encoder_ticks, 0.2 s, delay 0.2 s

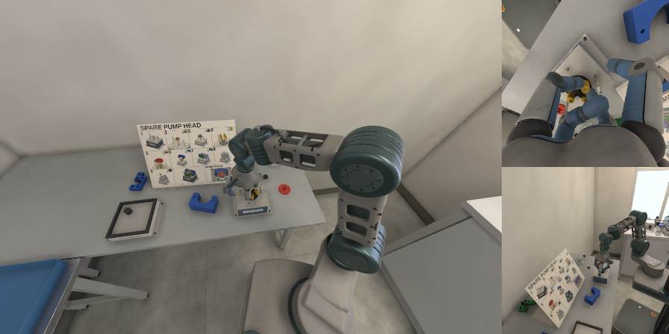R joints 23 -89 13 104 5 60 42, 380 272 970, 6 1 -100, 94 34 6, 10, tips 0 -16 156, 62 0 158, 0 14 157, 24 0 98. Torso joints 574. Base. Head 12 49. Camera 17 179 1544, 65 13 -75, 20 -98 0
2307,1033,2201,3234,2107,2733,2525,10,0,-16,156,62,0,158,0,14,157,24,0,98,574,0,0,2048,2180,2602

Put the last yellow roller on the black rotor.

2308,1032,2202,3236,2106,2729,2526,0,0,-10,154,62,0,158,0,7,154,23,0,99,570,0,0,2048,2179,2602
